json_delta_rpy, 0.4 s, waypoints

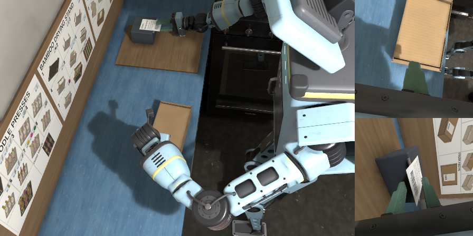R 593 -553 887, 98 -2 -21, 21 0 98, 30. L 481 113 940, -4 -49 -87, -100 8 0, 0. Base. Camera 300 745 2048, 9 -55 -83, -99 -14 -1

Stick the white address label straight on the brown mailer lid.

{"right": {"position": {"x": -0.3, "y": 0.1, "z": 0.4}, "rotation": {"roll": 0.0, "pitch": 0.0, "yaw": -0.1}, "grip": 0.01}, "left": {"position": {"x": -0.1, "y": -0.1, "z": 0.1}, "rotation": {"roll": 0.0, "pitch": 0.0, "yaw": 0.4}}, "base": {"forward": -0.5, "left": 0.5, "turn_left": 0.0}}
